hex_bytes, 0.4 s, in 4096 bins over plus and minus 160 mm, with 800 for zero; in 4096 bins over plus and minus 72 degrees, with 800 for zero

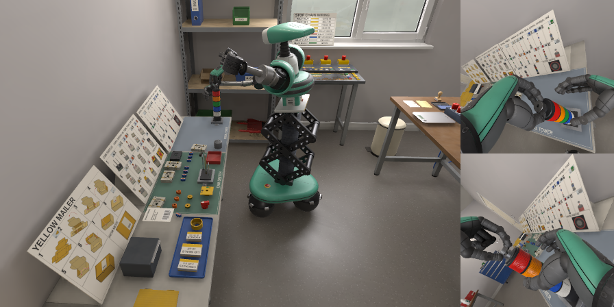R -124 747 1894, 43 2 -90, -90 0 -43, 71, tips 15 4 125, 21 90 125, 4 90 125, -12 91 121, -28 92 108. L -102 679 1852, 0 100 0, 87 0 49, 17, tips 15 -30 123, 23 -63 125, 6 -62 125, -10 -40 63, -21 -40 57. Base. Camera 942, -1 55 84, 100 1 0

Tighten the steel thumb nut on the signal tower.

80080080080080080040F8008008008008008008008008008008008008008008007F980180B7F67FCC90FC08037DD7FE7FC8208028028197FF8018007CB7FB8037EC800800800
